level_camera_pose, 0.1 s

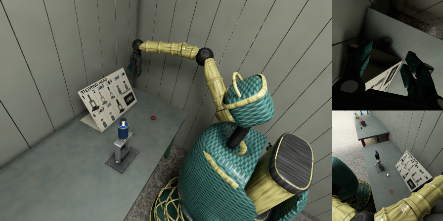R -141 676 1185, -8 100 3, 93 9 -36, 70. Camera 887, 12 65 75, 98 -18 0
R465669546492600503593509464070

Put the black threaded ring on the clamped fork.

R464682548494600500587506451070
